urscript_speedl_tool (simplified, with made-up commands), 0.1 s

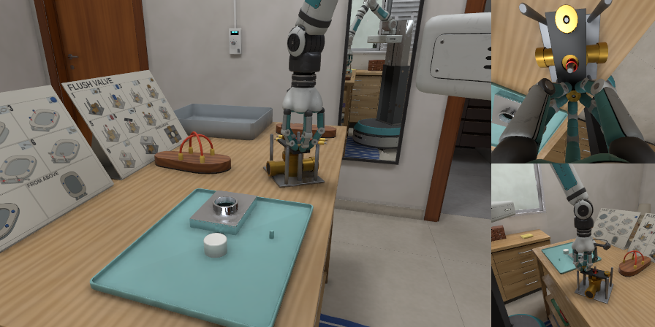R 142 260 848, 0 100 0, 72 0 -70, 20, tips 0 -18 147, 18 -6 147, 11 15 147, -11 14 147, -16 -5 147. Base. Camera 372, 0 35 94, 100 1 0

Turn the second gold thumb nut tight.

speedl(in_tool([-0.002, -0.001, -0.014, -0.01, 0.00, -1.26]), a=5)
rq_move(222)
set_thumb([0.000, 0.000, 0.000])
set_index([0.000, 0.000, 0.000])
set_middle([0.000, 0.000, 0.000])
set_ring([0.000, 0.000, 0.000])
set_little([0.000, 0.000, 0.000])
set_base([0.000, 0.000, 0.00])
